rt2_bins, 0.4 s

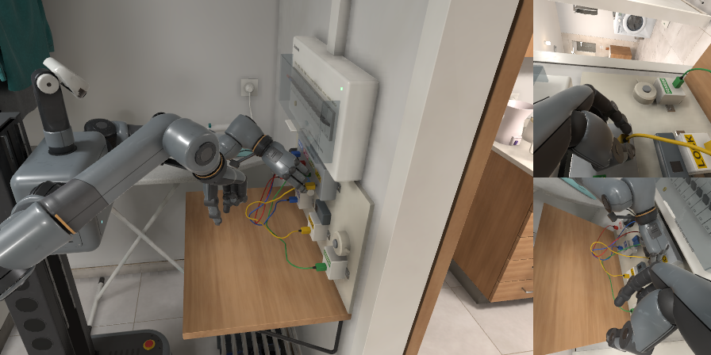R 452 -299 333, 3 -8 -100, 59 81 -5, 18, tips 17 23 123, 26 70 125, 6 44 74, -13 40 66. L 677 -92 266, 72 8 -69, -26 95 -16, 4, tips 17 -33 124, 25 -62 125, 6 -44 75, -13 -40 67. Base. Camera 420 -981 815, 15 85 -50, 99 -16 3

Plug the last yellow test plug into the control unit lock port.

0 128 128 128 128 128 128 208 128 128 128 128 128 128 128 128 128 128 128 128 128 126 127 128 128 128 255 129 115 125 127 140 124 128 128 125 128 128 125 128 128 128
